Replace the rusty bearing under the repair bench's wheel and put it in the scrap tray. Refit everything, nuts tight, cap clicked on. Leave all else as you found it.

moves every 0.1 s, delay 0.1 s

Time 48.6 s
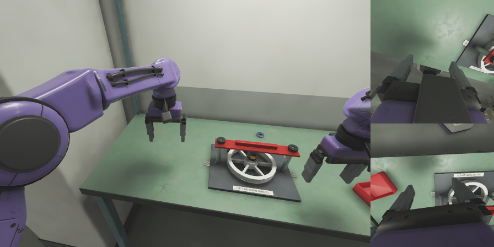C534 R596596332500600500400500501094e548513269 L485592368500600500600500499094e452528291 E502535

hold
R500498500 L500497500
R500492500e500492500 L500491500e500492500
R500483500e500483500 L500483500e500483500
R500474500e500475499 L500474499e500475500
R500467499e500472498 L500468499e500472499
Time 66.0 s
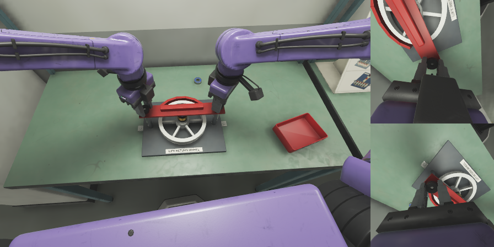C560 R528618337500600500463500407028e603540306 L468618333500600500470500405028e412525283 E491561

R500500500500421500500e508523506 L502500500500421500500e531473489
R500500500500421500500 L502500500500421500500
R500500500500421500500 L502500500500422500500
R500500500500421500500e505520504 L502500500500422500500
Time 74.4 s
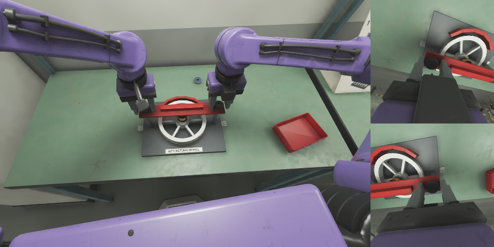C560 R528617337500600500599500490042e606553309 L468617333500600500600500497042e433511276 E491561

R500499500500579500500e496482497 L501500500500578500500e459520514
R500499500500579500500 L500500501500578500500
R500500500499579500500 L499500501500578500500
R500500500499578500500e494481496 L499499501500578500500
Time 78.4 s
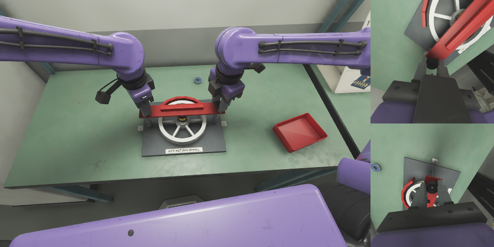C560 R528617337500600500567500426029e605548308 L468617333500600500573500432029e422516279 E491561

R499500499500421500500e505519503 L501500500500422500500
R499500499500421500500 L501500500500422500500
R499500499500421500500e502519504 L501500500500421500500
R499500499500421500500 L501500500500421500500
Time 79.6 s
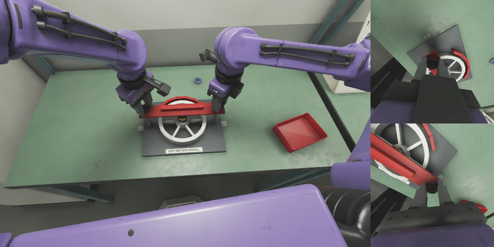C560 R527617337500600500563500577029e607560310 L468617333500600500557500582029e448508271 E491561

hold
hold
hold
R499500500500505500500 L500500500500504500500
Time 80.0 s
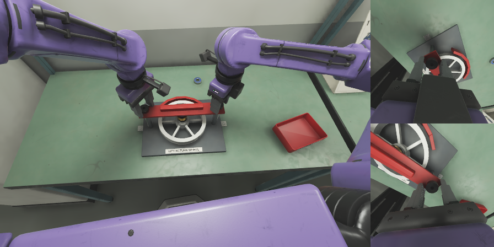C560 R528617337500600500563500577042e607560310 L468617333500600500557500582042e448508271 E491561

R499500500500525500500 L500500500500525500500e483502504
R499500500500549500500 L500500500500549500500
R500499500500567500500 L500500500500568500500
R499499500500576500500e497483498 L500499500500575500500
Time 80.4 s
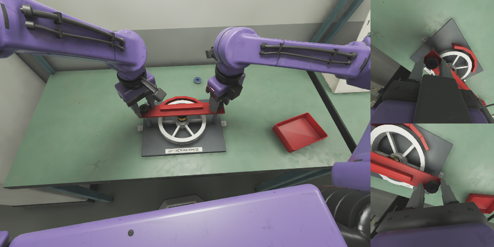C560 R527617337500600500590500544042e606556310 L468617333500600500587500550042e441509273 E491561

R500499500500578500500 L500500500500578500500
R500500499500579500500 L500500500500578500500
R500500500500579500500e497483497 L500500500500578500500e457518514
R500500500500578500500 L499500500500578500500
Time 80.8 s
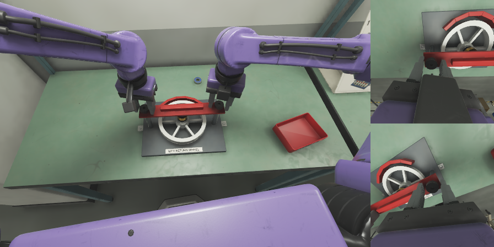C560 R527617337500600500590500457042e606550309 L468617333500600500593500464042e428513277 E491561

R500500500499578500500 L499500500500578499500
R500500500500578500500e495481496 L499500501500578499500
R500500500500579500500 L500500500500578500500
R500499500500579500500e494481495 L500500500501578500500e469529511
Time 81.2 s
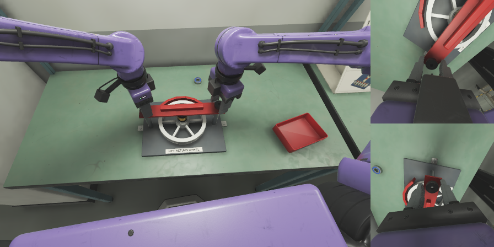C560 R528617337500600500523500403042e604544308 L468617333500600500530500405042e415522282 E491561

R500499500500579500500 L500500500501578500500
R500499500500579500500 L500500500500578500500
R500500500500578500500e490476493 L500500500500578500500e477530510
R500500500500578500500 L500500500500578500500
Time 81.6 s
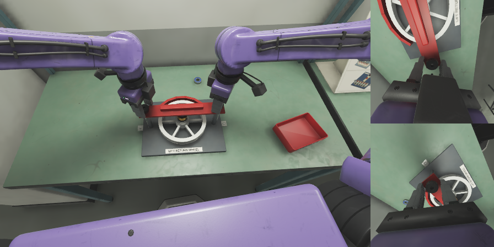C560 R527617337500600500438500421042e601536306 L468617333500600500444500417042e406531285 E491561

R500500500500578500500e488476492 L500500500500578500500
R500500500500579500500 L500500500500579500500
R500499500500579500500e483473490 L499500500500579500500e485530507
R500499500500579501500 L500500500500579500500
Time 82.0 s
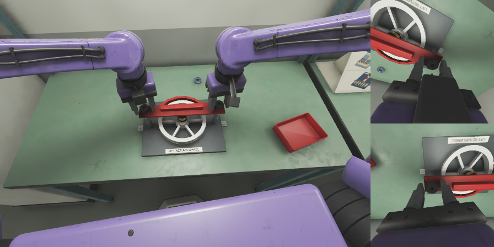C560 R527617337500600500400500500042e596528303 L468617333500600500400500492042e401541287 E491561

R500499500500578500500e478472488 L500500500500578500500
R501500500500574500460 L500500500500574500460
R500500500500554500460 L500500500500553499460
R500500500500530500471 L500500500500530499467
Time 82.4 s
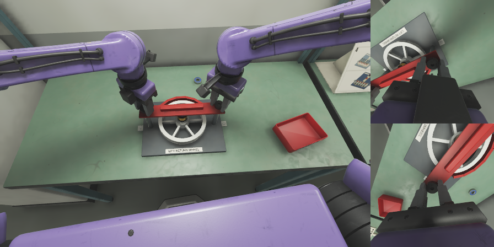C560 R528617337500600500432500573029e588519299 L468617333500600500427500568029e398549289 E491561

hold
R500500500500499500500 L500500500500499500500
R500500500500475500500e512511505 L500500500500475500500e501495499
R500500500500451500500 L500500500500451500500
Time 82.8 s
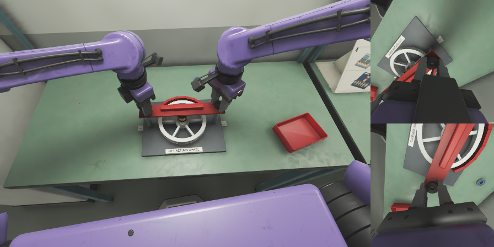C560 R528617337500600500434500575029e588518298 L468617333500600500429500570029e398549289 E491561

R500500500500432500500e527528513 L500500500500432500500
R500500500500424500500 L501500499500425500500
R500500500500422500500e524532512 L501500499500422500500e510473495
R500500500500422500500 L501500499500422500500
